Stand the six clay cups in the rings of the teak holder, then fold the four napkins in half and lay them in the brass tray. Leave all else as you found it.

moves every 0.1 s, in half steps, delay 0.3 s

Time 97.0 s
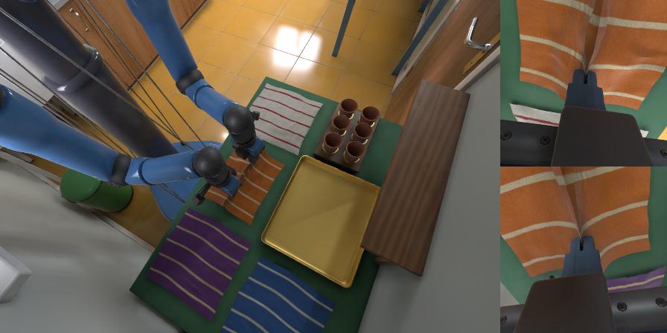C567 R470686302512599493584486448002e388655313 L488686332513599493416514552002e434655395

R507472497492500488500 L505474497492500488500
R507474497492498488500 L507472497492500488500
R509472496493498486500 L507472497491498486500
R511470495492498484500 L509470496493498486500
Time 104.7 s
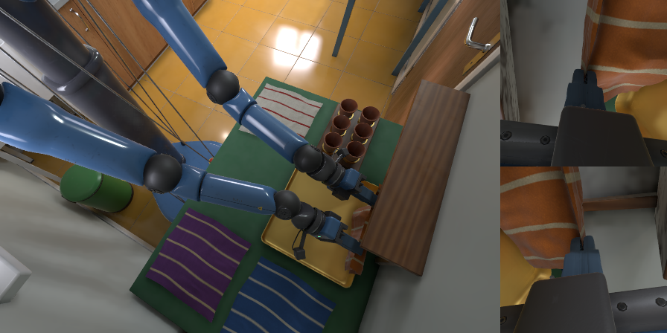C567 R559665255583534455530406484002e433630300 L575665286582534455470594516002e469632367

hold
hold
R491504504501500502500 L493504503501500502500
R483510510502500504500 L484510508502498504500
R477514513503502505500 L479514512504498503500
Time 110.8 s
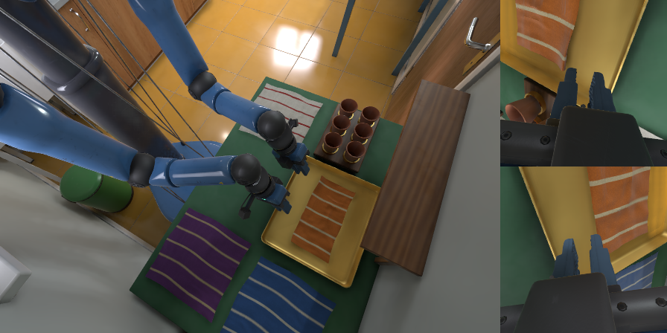C567 R512680287544587476576450458018e409648310 L529680317544587476424550541018e448650385

R487502566504500509500 L487504566506500508500
R484504583505500511500 L484504583507500510500
R482504593508500512500 L482504593506500513500
R479506596509500514500 L480504598507500514500
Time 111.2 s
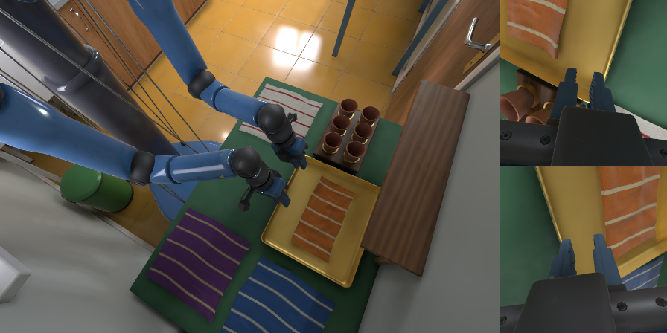C567 R511681294541588478578453458032e409648311 L527681324541588478422547542023e446651388

R480506598507500514500 L480504598509500514500
R482508597507500514500 L483506596509498514500
R486508597509500514500 L486508597509498514500
R493508594509500514500 L492510595509500514500
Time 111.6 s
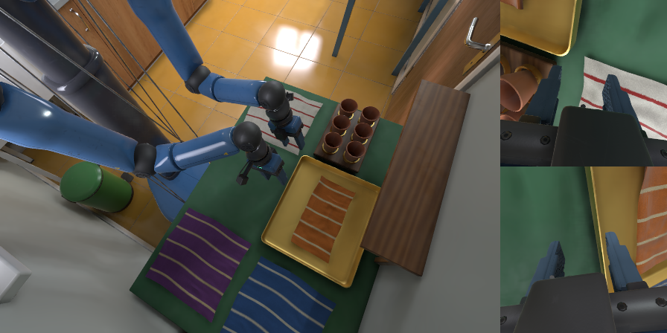C567 R507682314533593482581463455050e410647317 L523682345532593482418537545050e442654396

R496512590509498514500 L497512592509500514500
R502514590509498514500 L502514590509500514500
R508514587509500515500 L506514588509498515500
R510514586509500515500 L510514586509498514500
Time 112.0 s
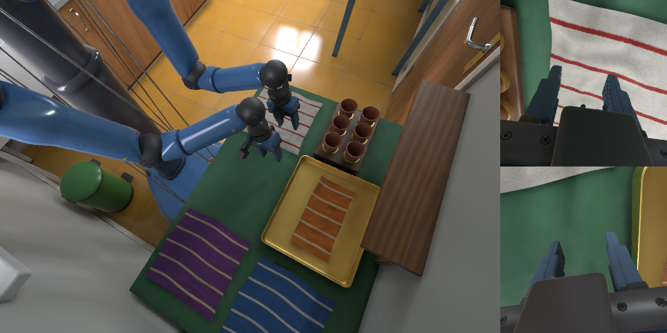C567 R504684336523597487585474454050e414645324 L520684366523597488415526546050e438655402

R510514582509500514500 L510514582508500512500
R507512572507498510500 L505514573506500513500
R506512559506498508500 L504512560507500510500
R500516542505500511500 L500516542507500510500
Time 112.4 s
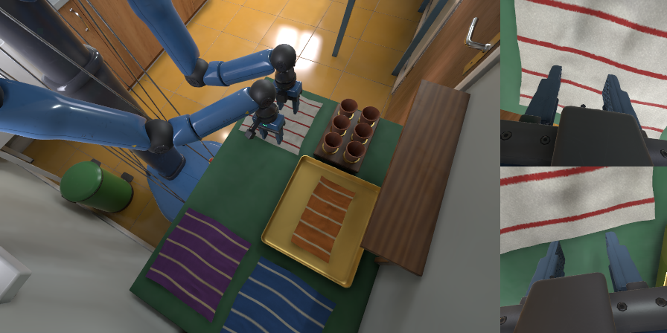C567 R505687355511599494587487453050e423638332 L522687386512599494413514547050e440655405

R497520526507500510500 L497522526507498510500
R494520512505500506500 L495520513506498508500
R495518504504500505500 L495516504504500505500
L496510502
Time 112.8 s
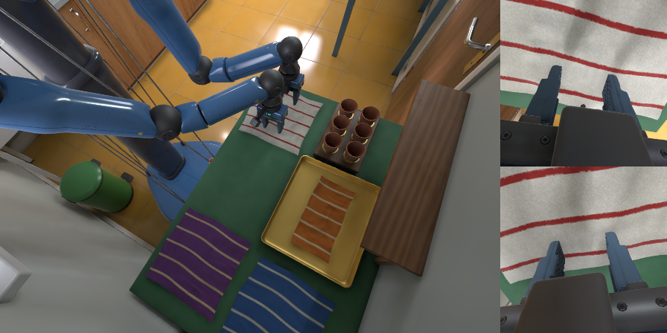C567 R506691367503600498588496453050e430631338 L522690397504600498412504547050e444654406

hold
hold
hold
R500502500 L502500499
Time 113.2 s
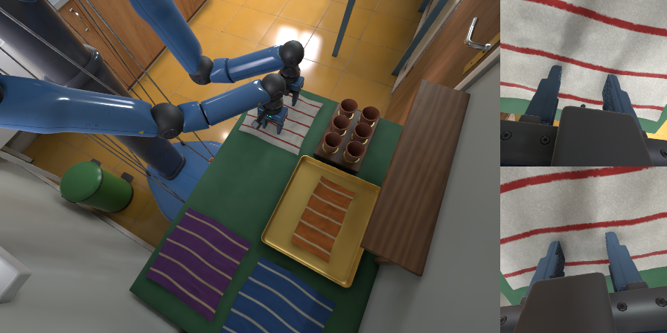C567 R506694368500600500588500453050e431629338 L522694399501600500412500547050e444654407

R502506499 L503502496
R502506499 L505504496
R500506500 L504506498
R500506500 L500506500
